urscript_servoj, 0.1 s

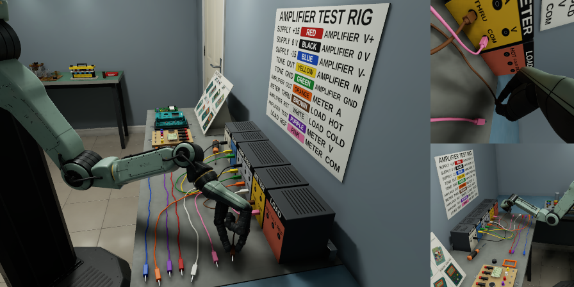R joints -20 23 88 -33 -65 -11, 751 113 53, 30 -56 -78, 93 35 10, 0, tips 18 42 148, 23 68 150, 8 54 76, -14 51 68. Torso joints 571. Base. Camera 944 -334 576, -44 78 -44, 87 49 1
servoj([-0.3543, 0.3980, 1.5314, -0.5783, -1.1263, -0.1833])
rq_move(255)
set_thumb([0.018, 0.042, 0.148])
set_index([0.023, 0.068, 0.150])
set_middle([0.008, 0.054, 0.076])
set_ring([-0.014, 0.051, 0.068])
set_torso([0.571])
set_base([0.000, 0.000, 0.0000])

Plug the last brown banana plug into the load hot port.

servoj([-0.3149, 0.3504, 1.6364, -0.4169, -1.0936, -0.3998])
set_thumb([0.022, 0.057, 0.144])
set_index([0.025, 0.054, 0.145])
set_ring([-0.014, 0.052, 0.067])
set_base([0.000, 0.000, 0.0002])
